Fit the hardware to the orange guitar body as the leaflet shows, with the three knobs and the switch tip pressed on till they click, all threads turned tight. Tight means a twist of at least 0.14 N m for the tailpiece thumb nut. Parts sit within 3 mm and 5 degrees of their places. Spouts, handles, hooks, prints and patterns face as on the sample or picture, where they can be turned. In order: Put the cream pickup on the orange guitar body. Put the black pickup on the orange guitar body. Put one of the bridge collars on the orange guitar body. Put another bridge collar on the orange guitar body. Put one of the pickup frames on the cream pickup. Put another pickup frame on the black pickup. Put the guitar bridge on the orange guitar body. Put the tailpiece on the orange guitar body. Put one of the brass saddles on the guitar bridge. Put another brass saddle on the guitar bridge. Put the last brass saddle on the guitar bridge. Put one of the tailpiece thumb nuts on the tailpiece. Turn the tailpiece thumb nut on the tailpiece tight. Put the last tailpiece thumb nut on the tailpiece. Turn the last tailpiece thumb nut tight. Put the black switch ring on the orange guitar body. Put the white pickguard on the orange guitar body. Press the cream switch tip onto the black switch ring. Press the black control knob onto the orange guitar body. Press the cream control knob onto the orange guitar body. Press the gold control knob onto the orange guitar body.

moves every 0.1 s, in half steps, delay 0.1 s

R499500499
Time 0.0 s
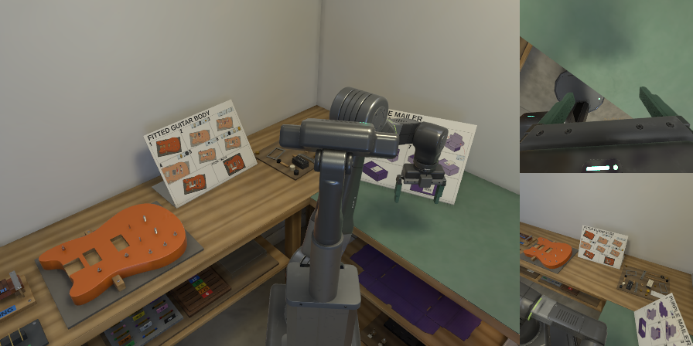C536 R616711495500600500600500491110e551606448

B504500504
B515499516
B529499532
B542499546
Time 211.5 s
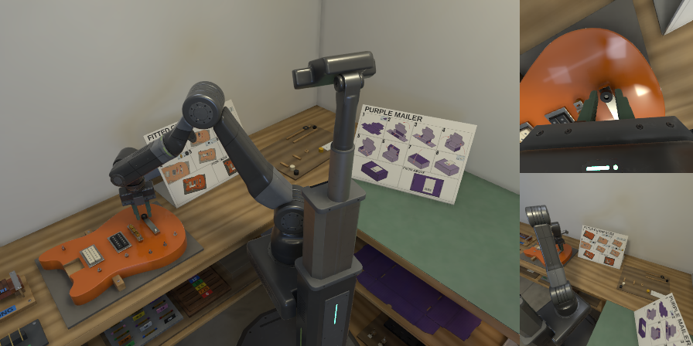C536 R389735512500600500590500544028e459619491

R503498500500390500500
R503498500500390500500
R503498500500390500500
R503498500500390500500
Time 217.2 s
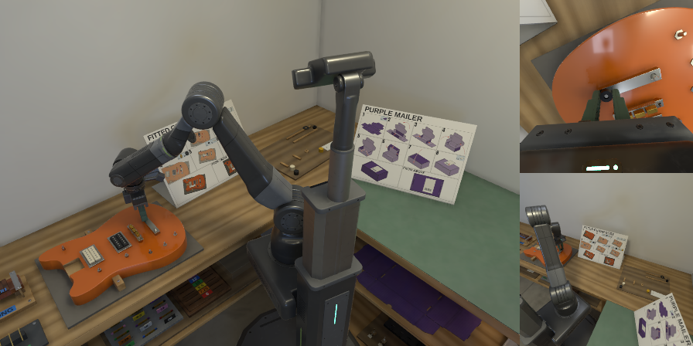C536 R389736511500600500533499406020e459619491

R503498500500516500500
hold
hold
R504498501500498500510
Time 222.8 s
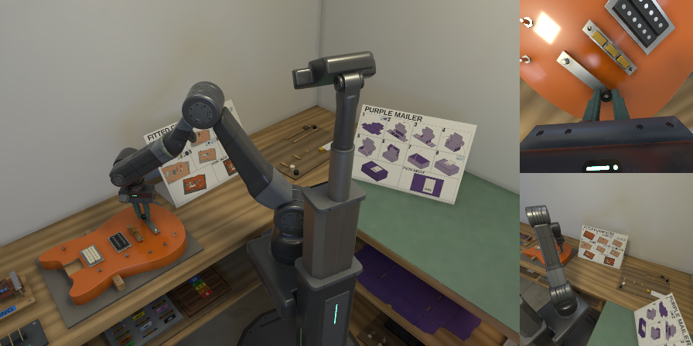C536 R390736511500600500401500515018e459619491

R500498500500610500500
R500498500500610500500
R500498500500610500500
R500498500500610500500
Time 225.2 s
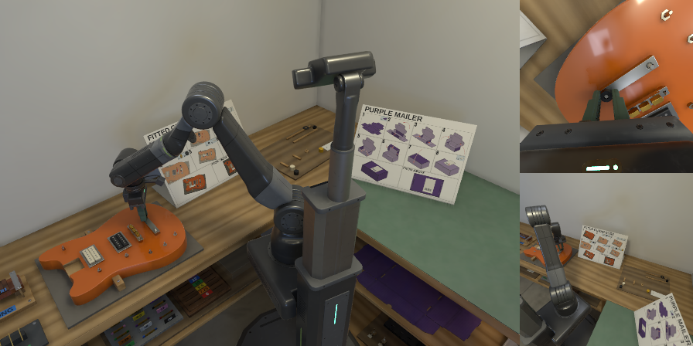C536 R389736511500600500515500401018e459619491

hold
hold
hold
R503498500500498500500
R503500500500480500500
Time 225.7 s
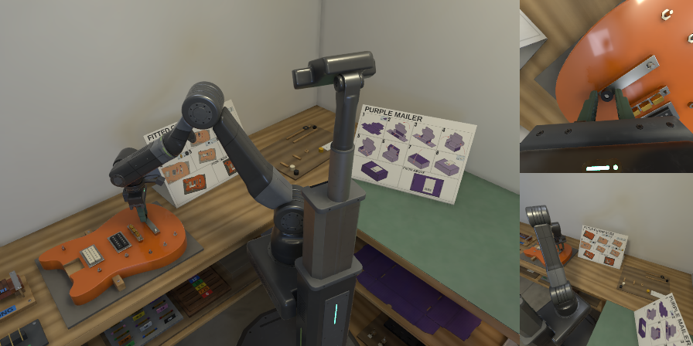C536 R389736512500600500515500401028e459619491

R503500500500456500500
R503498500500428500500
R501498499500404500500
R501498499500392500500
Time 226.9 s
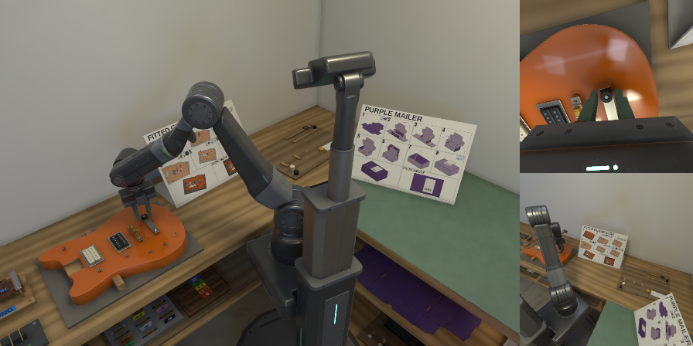C536 R389736511500600500579500562028e459619491

R503500500500390500500
R503500500500390500500
R501498499500390500500
R501498501500390500500
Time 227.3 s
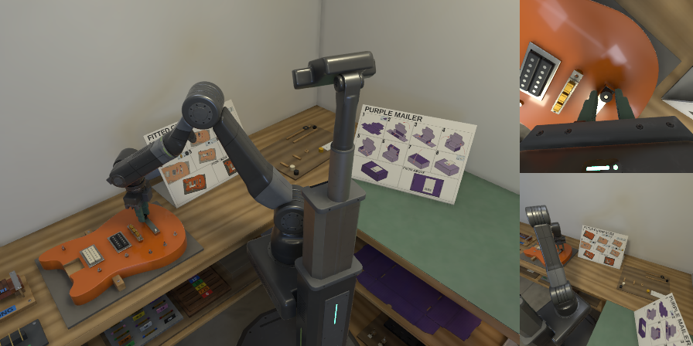C536 R390736511500600500507500600028e459619491

R501498501500390500500
R503498500500390500500
R501498499500390500500
R503500500500390500500
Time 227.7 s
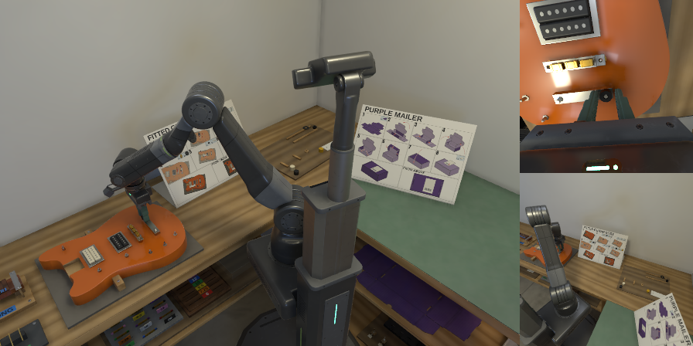C536 R389736511500600500431500572028e459619491

R503500500500390500500
R503498500500390500500
R501498499500390500500
R500498500500390500500
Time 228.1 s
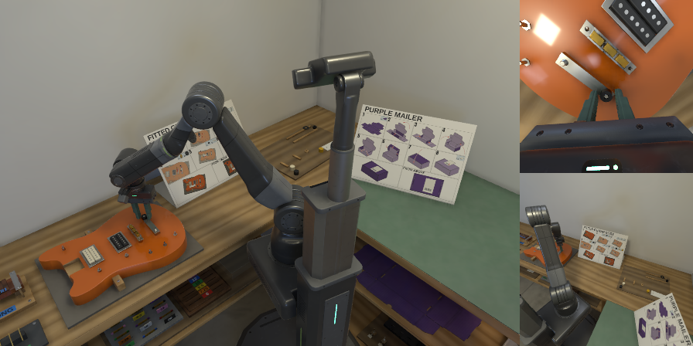C536 R390736511500600500400500497028e459619491

R501498501500390500500
R503500500499390501500
R503500500499392501500
R503498500500408500500
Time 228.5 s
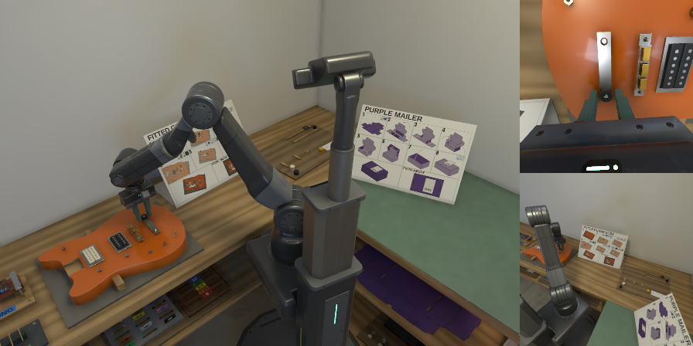C536 R389736511500600500435500424028e459619491

R501498501500430500500
R503498500500458500500
R503498500
hold
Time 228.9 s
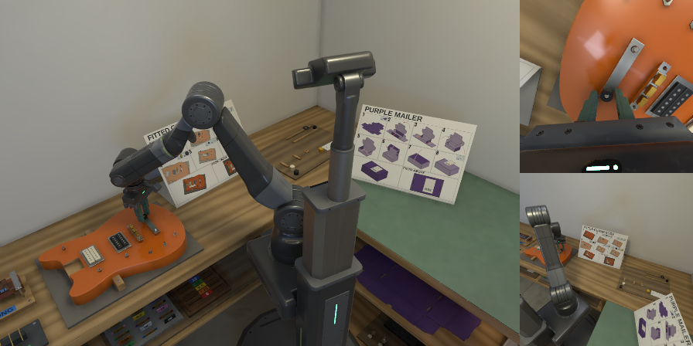C536 R390736512500600500474500404028e459619491

R500498500500500500472
hold
R503500500
hold
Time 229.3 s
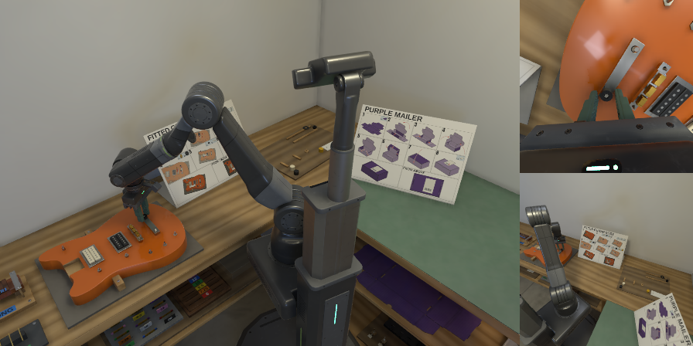C536 R389736512500600500474500403028e459619491

hold
hold
R503498500500502500500
R503498500500518500500
R503498500500538500500
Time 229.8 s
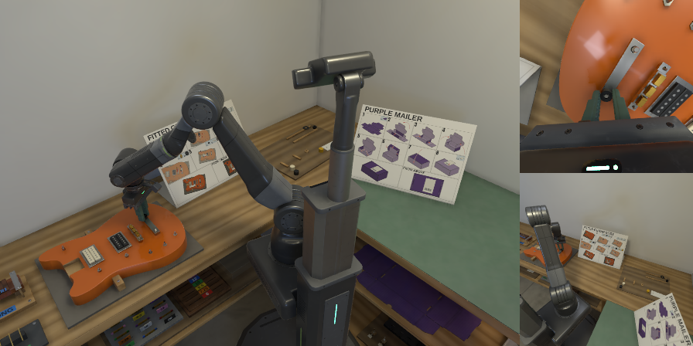C536 R389736511500600500473500404020e459619491

R503498500500566500500
R503498500500594500500
R503498500500608500500
R503500500500610500500
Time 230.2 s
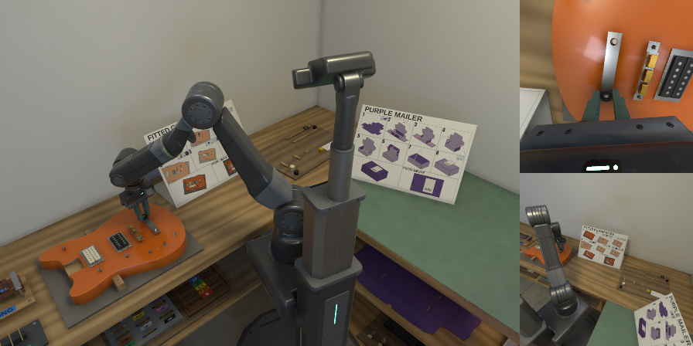C536 R389736512500600500432500427020e459619491

R503500500500610500500
R501500499500610500500
R501500499500610500500
R501498499500610500500
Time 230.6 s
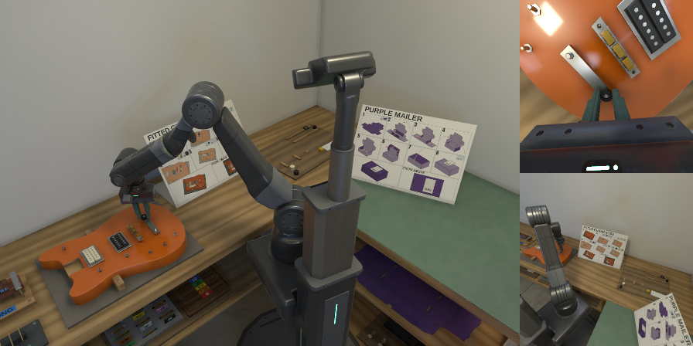C536 R390736512500600500400500502020e459619491

R500498500501610499500
R500498500501610499500
R500498500500610500500
R500498500501610501500
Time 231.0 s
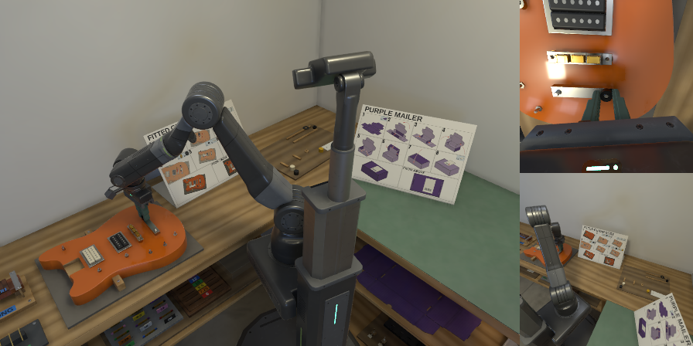C536 R390736512501600500434500575020e459619491

R500498500501610501500
R500498500501610501500
R500498500501610501500
R499498501501608501500
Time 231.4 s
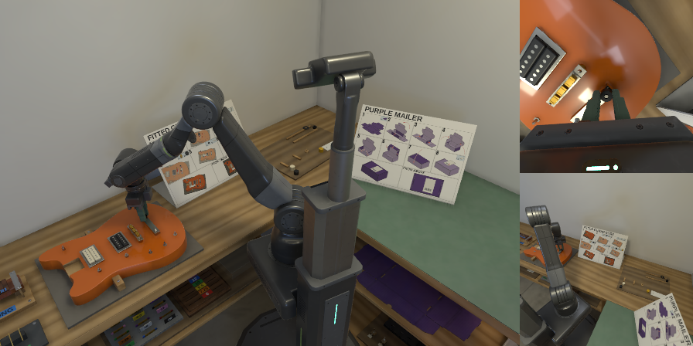C536 R390736511501600500511500599020e459619491

R499498501501590501500
R500498503501564501500
R500498503501536501500
hold
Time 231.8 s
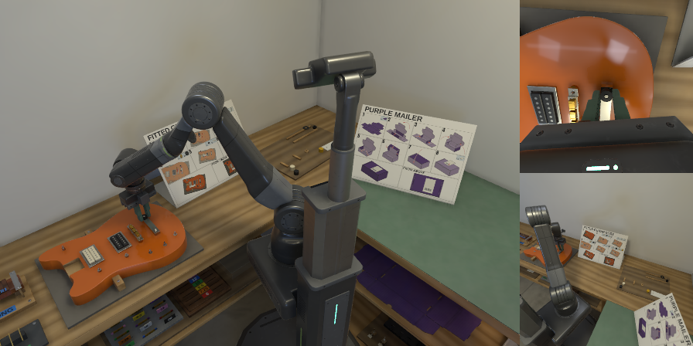C536 R390736511501600500570500571020e459619491

hold
R500498503501512501500
R500498503501524501500
R500498503500538500500
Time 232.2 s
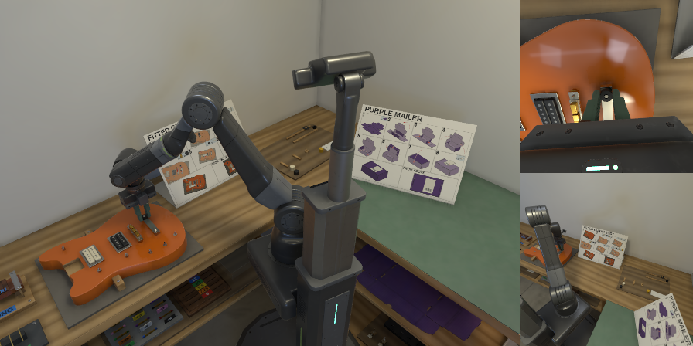C536 R390736511501600500577500564020e459619491

R500498503500548500500
R500498503501554501500
R500498503501552501500
R501498501501540501500
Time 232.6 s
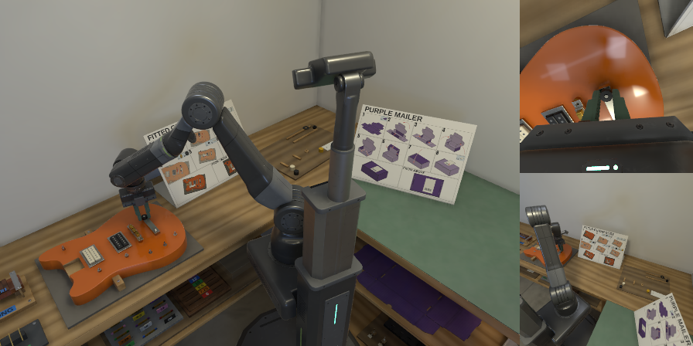C536 R390736511500600500594500535020e459619491

R501498501500526500500
R501498499500518500500
R501498501500518500500
R500498500500518500500
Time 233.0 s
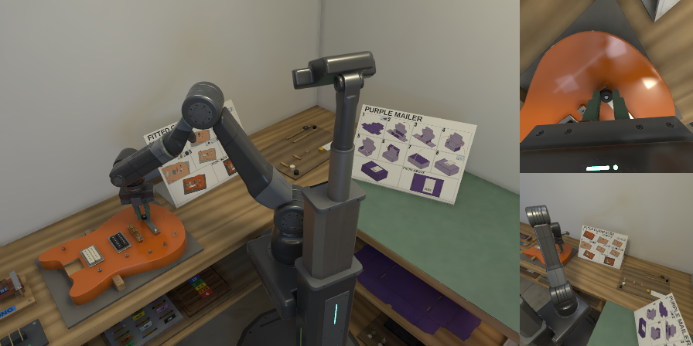C536 R390736512500600500599500512019e459619491

R501498499500518500500
R501498499500518500500
R503498500500496500500
hold
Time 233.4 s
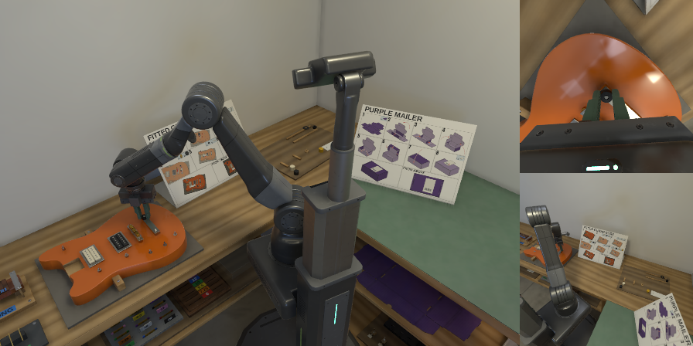C536 R390736512501600500600499498018e459619491

hold
hold
hold
R503498500500508500500
R503498500500516500500
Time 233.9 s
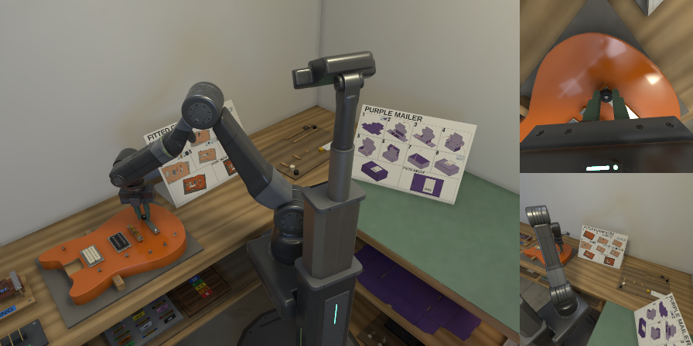C536 R390736512501600500600499503018e459619491

R503498500500522500500
R501498499500522500500
hold
hold
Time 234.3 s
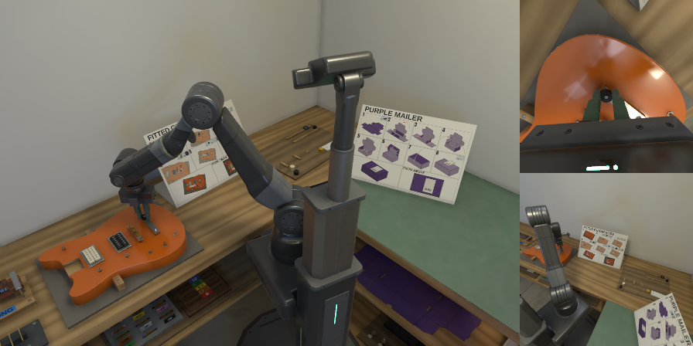C536 R390736512501600500599499490018e459619491

hold
R501498501500502500510
hold
hold
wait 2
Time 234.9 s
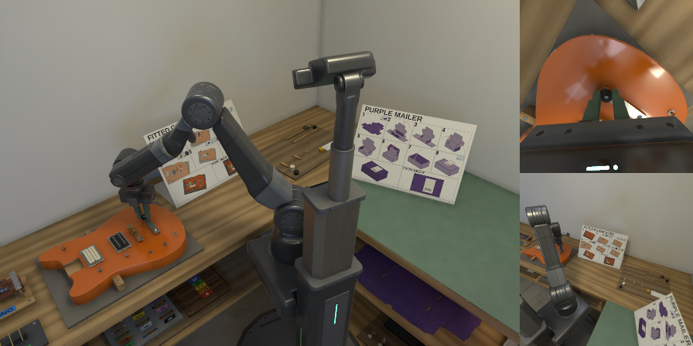C536 R390736512501600500599499488024e459619491

R503500500500502500500
R503486500
R501462499
R503452500
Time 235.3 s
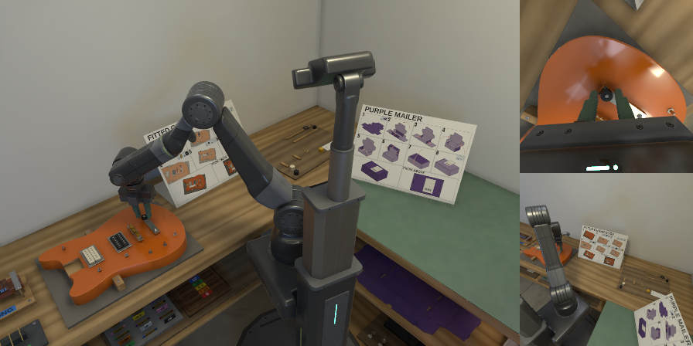C536 R390734512501600500599499487028e459619491

R504462501
R513478510500498500500
R529490527500496500500
R550498549501494501500
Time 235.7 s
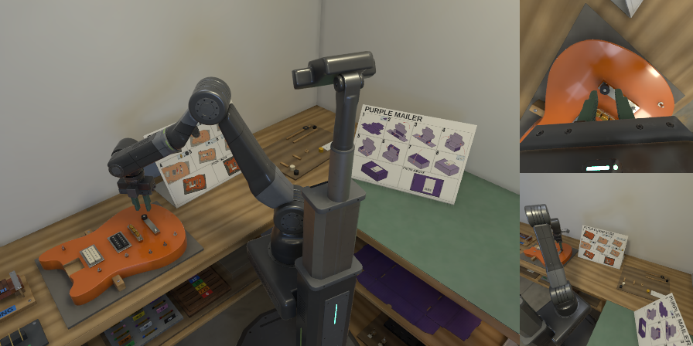C536 R391727513501600500599499489028e464616491

R567498566503492500500
R575498575503492500500
R578498578503492500500
R579500579503492500500
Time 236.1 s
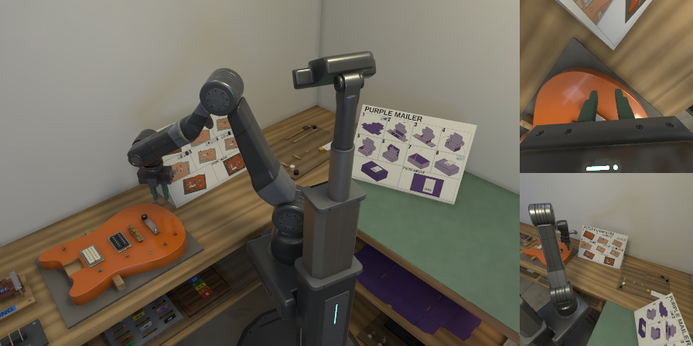C536 R406727528500600501600500494028e472612496

R578500578503490500500
R578498578503490500500
R579498576503492500500
R579498576504492501500
